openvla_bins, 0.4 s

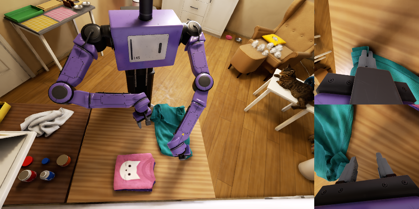R -82 115 857, 1 63 77, -80 46 -37, 48. L 167 307 852, 35 52 78, -94 21 28, 3. Base. Camera 883, 10 -56 -82

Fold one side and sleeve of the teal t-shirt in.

128 128 128 128 128 128 131 128 128 127 128 128 128 59 128 128 128
